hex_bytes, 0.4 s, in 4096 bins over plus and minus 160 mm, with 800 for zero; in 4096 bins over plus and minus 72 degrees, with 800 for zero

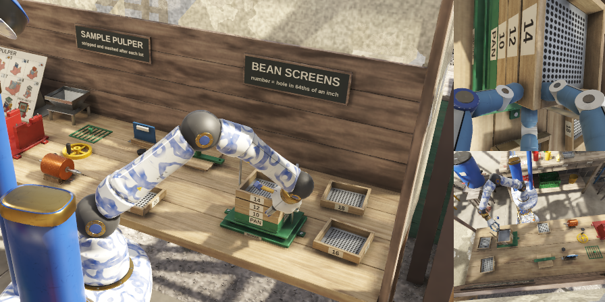R 182 925 1385, -12 72 69, 74 -40 54, 14, tips 0 -15 144, 13 8 145, -13 7 144. Base. Camera 1859, 1 47 88, 100 -3 0

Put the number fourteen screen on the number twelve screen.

7EA7F480580C7F5802FF480076684290E8818B471388888F800800800
